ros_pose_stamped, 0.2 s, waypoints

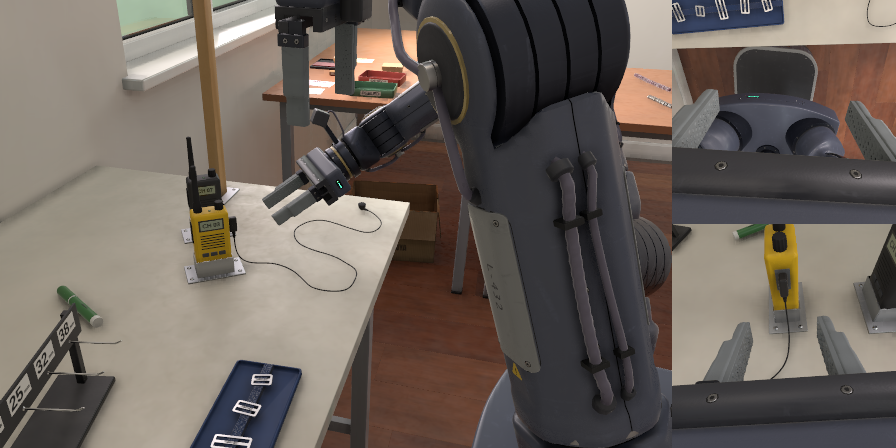R 569 -272 101, 65 58 -50, 67 -75 0, 55. L 376 -25 375, 0 0 -100, 0 -100 0, 110. Base. Camera 139 532 543, 33 -82 -46, -93 -37 0
right_pose: {position: {x: 0.5689, y: -0.2715, z: 0.1013}, orientation: {x: -0.810, y: -0.308, z: -0.467, w: 0.178}}
right_gripper: {position: 0.0553}
left_pose: {position: {x: 0.3765, y: -0.0250, z: 0.3746}, orientation: {x: -1.000, y: 0.000, z: 0.001, w: 0.001}}
left_gripper: {position: 0.1100}
base: {forward: 0.0000, left: 0.0000, turn_left: 0.000}

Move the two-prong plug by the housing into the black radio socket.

right_pose: {position: {x: 0.5905, y: -0.2531, z: 0.0931}, orientation: {x: -0.812, y: -0.307, z: -0.464, w: 0.176}}
right_gripper: {position: 0.0275}
left_pose: {position: {x: 0.3763, y: -0.0249, z: 0.3747}, orientation: {x: -1.000, y: 0.000, z: 0.000, w: 0.000}}
base: {forward: 0.0000, left: -0.0008, turn_left: 0.000}
